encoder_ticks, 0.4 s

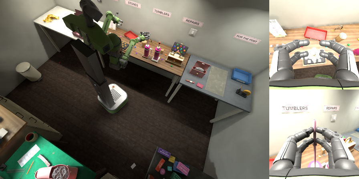R joints -18 -10 43 77 112 40 -49, 703 -124 1194, 98 -19 0, -19 -98 2, 2, tips 19 -7 146, 18 11 146, -18 10 146, -18 -7 146. L joints 14 -19 86 60 36 -99 114, 626 314 1192, 70 8 -71, 12 -99 0, 23, tips 18 20 131, 18 -19 131, -18 -23 131, -18 23 132. Torso joints 823. Base. Camera -420 -881 2202, 36 31 -88, 67 -74 1
1846,1934,2542,2922,3325,2502,1491,2,19,-7,146,18,11,146,-18,10,146,-18,-7,146,2211,1832,3023,2733,2453,923,3350,23,18,20,131,18,-19,131,-18,-23,131,-18,23,132,823,0,0,2048

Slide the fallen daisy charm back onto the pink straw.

1846,1969,2426,2904,3197,2451,1673,0,19,10,137,18,-17,130,-18,-14,132,-18,14,135,2211,1832,3023,2733,2453,923,3350,23,18,20,131,18,-20,131,-18,7,111,-18,-7,113,823,0,0,2048
